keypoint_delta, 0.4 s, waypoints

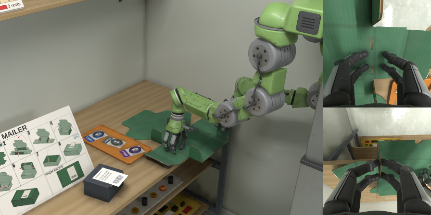R 312 1028 1740, -30 94 17, -61 -5 -79, 0, tips 18 0 142, 18 13 144, -18 13 144, -18 0 139. L 83 1070 1618, -6 100 -7, -62 -9 -78, 32, tips 18 19 147, 18 -28 147, -18 -28 147, -18 19 146. Base. Camera 1091, 1 47 88, 100 -3 0

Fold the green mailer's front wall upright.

R487495511516506487516506487t500519488i500480490m500480490r500515490 L502508500494499490503502502t500500500i500492502m500492502r500501501 B500500500
